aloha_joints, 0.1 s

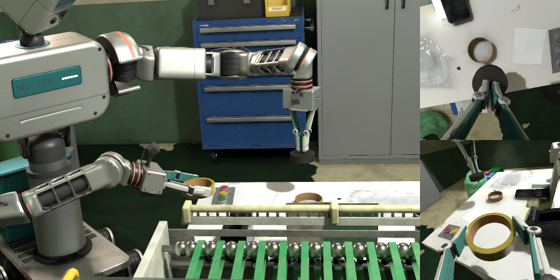R joints 54 8 -69 94 -140 41 -13, 529 236 129, 24 89 -38, 97 -26 0, 90. L joints 76 64 -57 75 124 -126 -17, 583 586 163, 2 -3 -100, -93 -37 -1, 5. Torso joints 239. Camera 1857 -650 837, -77 54 -34, 60 80 -7
[1.332, 1.123, -1.001, 1.310, 2.168, -2.197, -0.290, 0.04, 0.941, 0.137, -1.205, 1.649, -2.442, 0.724, -0.223, 0.63, 0.239]

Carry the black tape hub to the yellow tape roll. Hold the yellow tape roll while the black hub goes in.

[1.396, 1.131, -1.036, 1.478, 2.324, -2.260, -0.133, 0.00, 1.014, 0.131, -1.173, 1.712, -2.465, 0.825, -0.170, 0.57, 0.239]
